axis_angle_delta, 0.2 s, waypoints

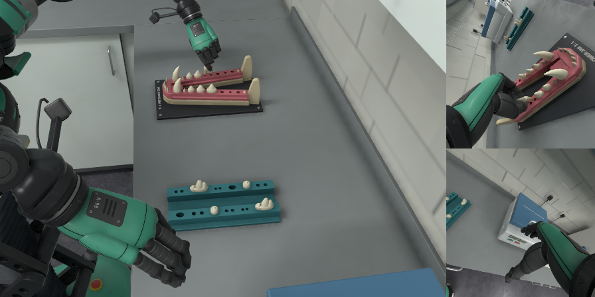R 427 -278 323, 0 0 -100, 100 0 0, 96, tips 15 -12 123, 21 106 124, 4 106 125, -13 107 122, -28 104 102. L 470 513 90, 33 10 -94, -32 95 -1, 1, tips 15 -36 124, 16 -60 125, 7 -44 67, -10 -41 60, -21 -40 54. Camera 537 -549 800, -1 70 -71, 100 4 3

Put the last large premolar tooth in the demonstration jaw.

right position: 0.0 0.0 0.0; rotation: 0.04 0.00 -1.00 0.1
left position: -0.1 0.2 -0.4; rotation: -0.10 0.99 -0.03 0.5; gripper: 0.0; thumb: 0.1 -0.5 -0.2; index: 0.1 0.5 -0.1; middle: 0.0 0.0 0.0; ring: 0.0 0.0 0.0; little: 0.1 0.0 0.1
